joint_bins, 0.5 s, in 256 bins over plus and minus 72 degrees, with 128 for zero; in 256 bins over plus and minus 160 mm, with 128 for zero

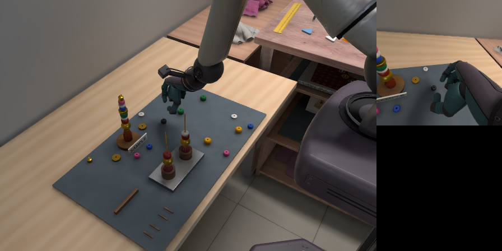R joints 4 60 1 105 7 -27 28, 591 -10 858, 17 29 -94, 85 -53 -1, 17, tips 17 24 106, 17 69 108, 6 43 74, -10 40 66, -21 39 60. Torso joints 801. Base. Camera 60 566 1512, 45 -58 -68, -79 -61 -1

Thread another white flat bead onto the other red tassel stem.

140 153 144 84 101 150 121 45 128 128 128 128 128 128 128 128 128 128 128 128 128 128 128 128 128 128 128
